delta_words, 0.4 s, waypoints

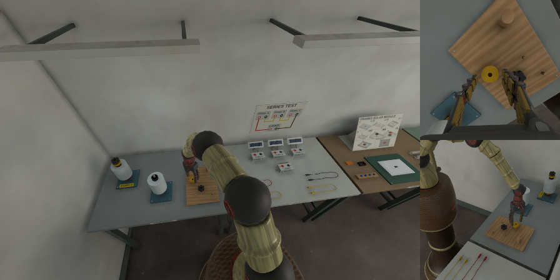R -124 1021 599, 1 100 0, 86 -1 -51, 62. Camera 1103, 0 73 69, 100 0 0

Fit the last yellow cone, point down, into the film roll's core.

R down 20 away 1
